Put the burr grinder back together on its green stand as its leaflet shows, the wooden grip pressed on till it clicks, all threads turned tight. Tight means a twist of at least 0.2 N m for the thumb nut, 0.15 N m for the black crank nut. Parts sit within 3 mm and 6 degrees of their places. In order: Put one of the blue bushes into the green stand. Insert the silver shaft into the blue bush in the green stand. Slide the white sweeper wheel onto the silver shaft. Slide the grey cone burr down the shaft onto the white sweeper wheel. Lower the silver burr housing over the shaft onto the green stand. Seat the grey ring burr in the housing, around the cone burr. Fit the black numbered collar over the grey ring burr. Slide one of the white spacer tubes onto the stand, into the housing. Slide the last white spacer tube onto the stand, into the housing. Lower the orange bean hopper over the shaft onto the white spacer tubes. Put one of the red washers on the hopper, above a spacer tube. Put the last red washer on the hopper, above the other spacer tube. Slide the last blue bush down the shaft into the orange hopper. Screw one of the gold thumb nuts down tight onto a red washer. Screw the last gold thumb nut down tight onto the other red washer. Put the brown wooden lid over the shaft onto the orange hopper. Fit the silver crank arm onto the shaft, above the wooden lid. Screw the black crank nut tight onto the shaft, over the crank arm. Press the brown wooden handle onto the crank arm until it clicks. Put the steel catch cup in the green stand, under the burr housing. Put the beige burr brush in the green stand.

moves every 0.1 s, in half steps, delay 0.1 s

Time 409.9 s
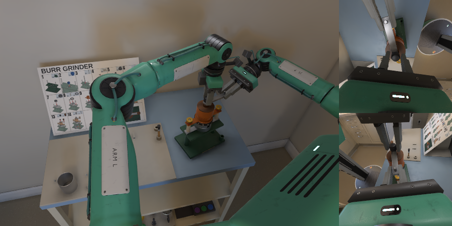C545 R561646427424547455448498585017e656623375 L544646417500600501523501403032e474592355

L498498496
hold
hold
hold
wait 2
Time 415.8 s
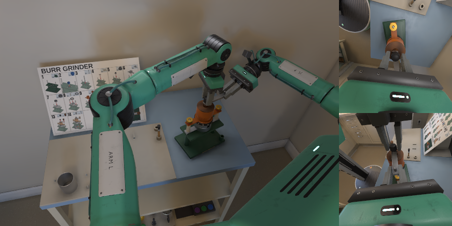C545 R561646427424547455448498585017e656623375 L544646417500600501463499593032e473601357

L499498498502392499500
L496498497499392498500e504494500
L496498497499392498500
L498496496502390499500
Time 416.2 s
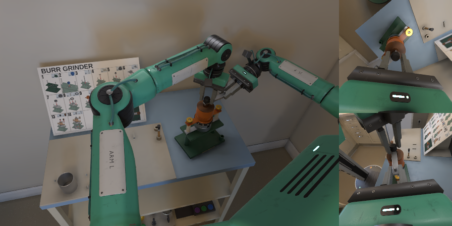C545 R561646427424547455448498585017e656623375 L544646417500600501407500536032e473598357

L500498496502390499500e504494498
L498498496499390498500
L496498497499390498500e506492499
L498498496502392499500
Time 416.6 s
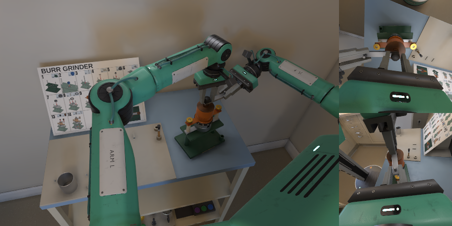C545 R561646427424547455448498585017e656623375 L544646417500600501411501455032e473596356

L498498496502392499500
L498498496499392498500e506490499
L499498498499392498500
L499498498500392500500
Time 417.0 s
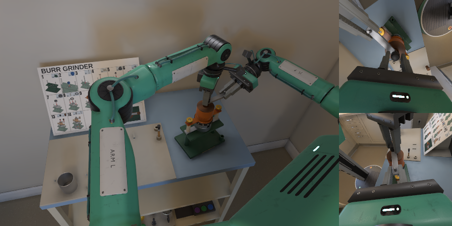C545 R561646427424547455448498585017e656623375 L544646417501600500473501404032e473594355

L498498496502398499500e509490500
L498498496502436499500
hold
hold
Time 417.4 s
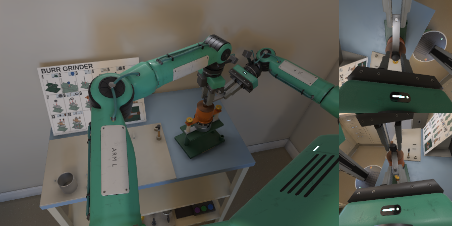C545 R561646427424547455448498585017e656623375 L544646417501600501540501408032e474591355

L497498499500500500500
hold
L498498496500500500468
L500496496
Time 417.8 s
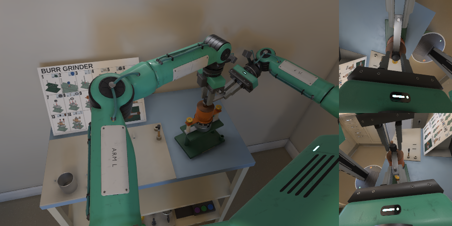C545 R561646427424547455448498585017e656623375 L544646418501600501541500409032e474591355

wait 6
L498494496
hold
hold
hold
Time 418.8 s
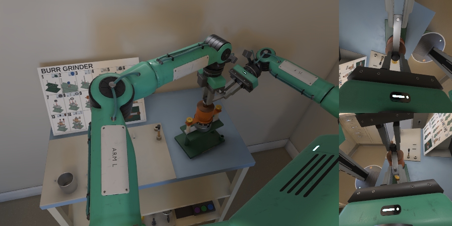C545 R561646427424547455448498585017e656623375 L544646417501600501541500409024e474591355

L499494498500548500500
L501494497501594502500e507514505
L501496497500608500500
L498496496500608500500e503516505
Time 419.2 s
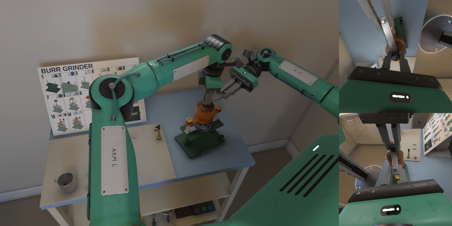C545 R561646427424547455448498585017e657623375 L544646417500600501497501400024e474592355

L498494496500608500500
L498494496500610500500e504512504
L498496496500608500500
L498496496500608500500
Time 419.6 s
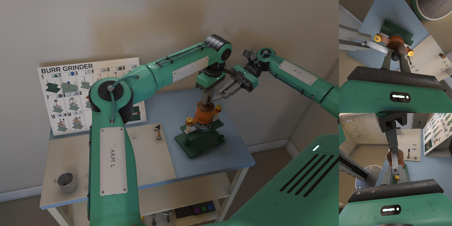C545 R561646427424547455448498585017e656623375 L544646417500600501425501434024e473595356

L498496496500610500500e504514504
L499494498500608500500
L499494498501608502500
L500496496501610502500e506510504
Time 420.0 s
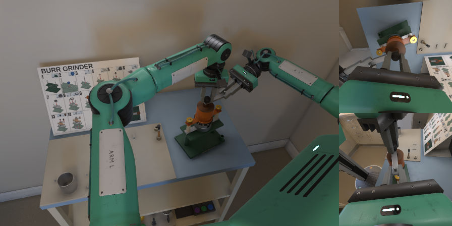C545 R561646427424547455448498585017e656623375 L544646417501600501401500511024e473598356

R498498496 L498496496500610500500
L498494496500610500500
L498496496500608500500e506508504
L498496496500608500500
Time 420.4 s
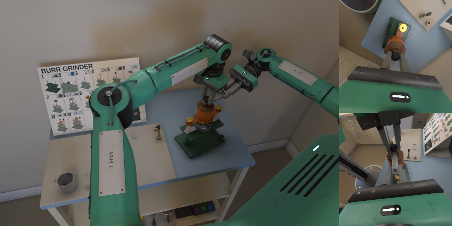C545 R561646427424547455448498585017e656623375 L544646417501600501441500581024e473600357

L498494496501608502500
L498496496501610502500e508506503
L498496496500608500500
L498494496500608500500
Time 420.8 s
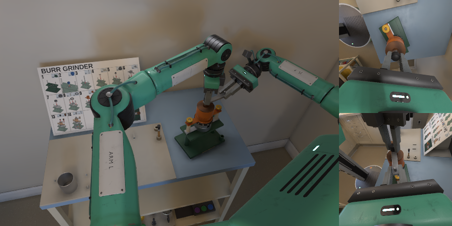C545 R561646427424547455448498585017e657623375 L544646417500600501520499598024e473601357

L498494496500608500500e505506502
L499496498500610500500
L499496498501610502500
L498496496502608499500e504504503
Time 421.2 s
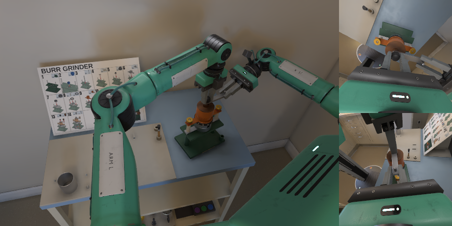C545 R561646427424547455448498585017e657623375 L544646417500600500585500552024e473603358

L498496496500610500500
L498494496500608500500
L499496498500610500500e505506502
L499496498500602500500
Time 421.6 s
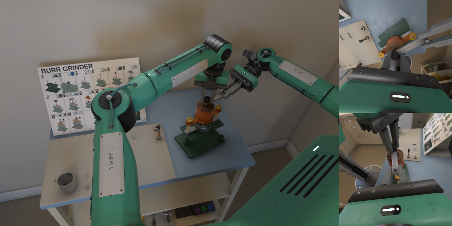C545 R561646427424547455448498585017e657623375 L544646417500600500596500473024e473605358

L498494496502564499500
L500496496502522499510
L498496496500504500508
L499494498500500500500
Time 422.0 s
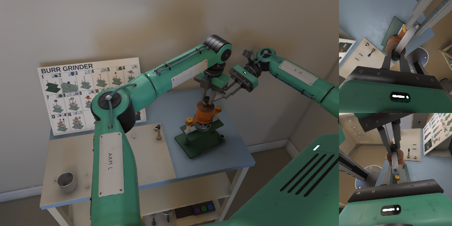C545 R561646427424547455448498585017e657623375 L544646417500600501579501438033e473605358

hold
L498500496500492500500
L498500496500454500500
L498498496502414499500e502496499
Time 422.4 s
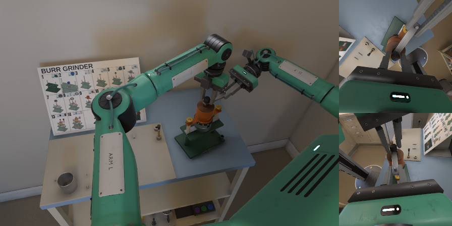C545 R561646427424547455448498585017e656623375 L544646417500600501583501444032e473605358

L498498496501394497500
L498498496499392498500e504496500
L496498497500390500500
L498496496500390500500
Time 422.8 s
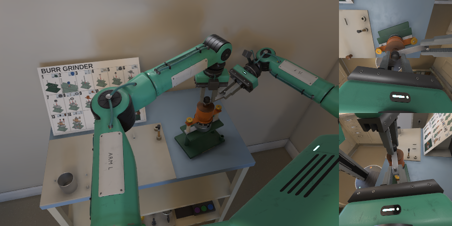C545 R561646427424547455448498585017e656623375 L544646417500600501598499519032e473604358

L498498496502390499500e504494500
L498500496500392500500
L498498496499392498500
L499498498501390497500e505496502
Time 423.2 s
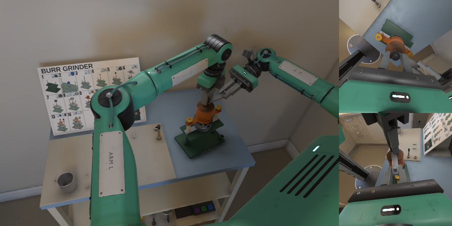C545 R561646427424547455448498585017e656623375 L544646417500600501553499585032e473602357

L497498499502390499500
L498496496500390500500
L498498496499392498500e507494501
L498498496500392500500
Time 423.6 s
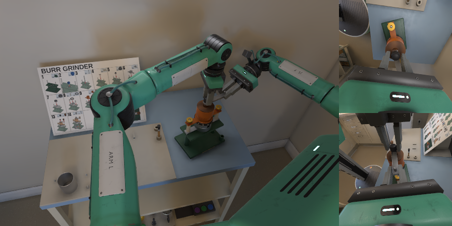C545 R561646427424547455448498585017e656623375 L544646417500600501473499596032e473601357

L496498497500392500500
L498498496501390497500e505494502
L498498496501390497500
L498496496500392500500
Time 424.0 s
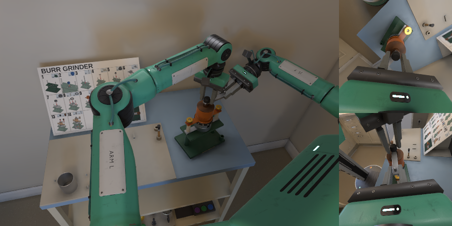C545 R561646427424547455448498585017e656623375 L544646417501600501411500545032e473599357

L498498496500392500500e506492499
L499498498502392499500
L498498496501390497500
L496498497499392498500e506494499
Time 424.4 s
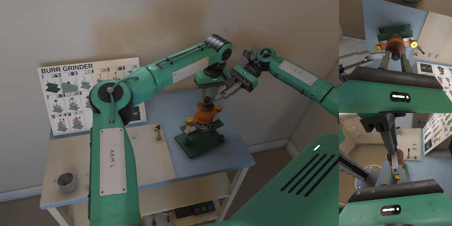C545 R561646427424547455448498585017e656623375 L544646417500600501406501465032e473597356

L496498497500390500500
L498496496502392499500e506490499
L500498496502390499500
L498498496501390497500e506488499
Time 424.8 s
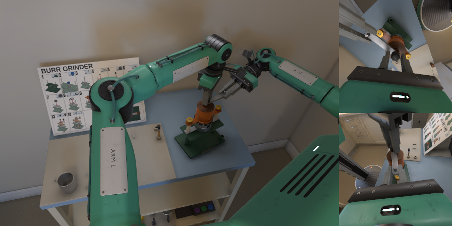C545 R561646427424547455448498585017e656623375 L544646417500600501463501407032e473594356

L499498498499392498500
L499496498500398500500
L498498496500436500500
L498498496502478499500
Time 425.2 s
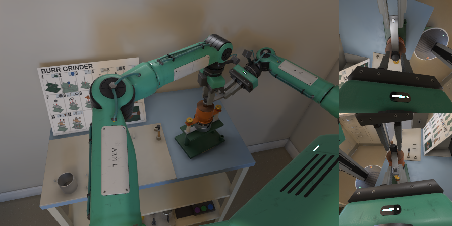C545 R561646427424547455448498585017e656623375 L544646417500600501537501407032e474592355

hold
hold
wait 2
L496500497
hold
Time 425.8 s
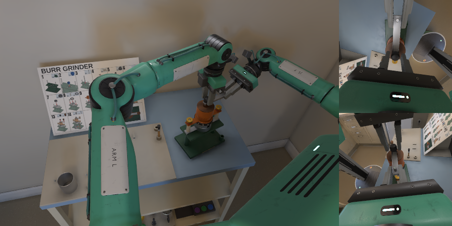C545 R561646427424547455448498585017e656623375 L544646417500600501540501409032e474592355

L498500496
hold
hold
hold
L497498499500500500468
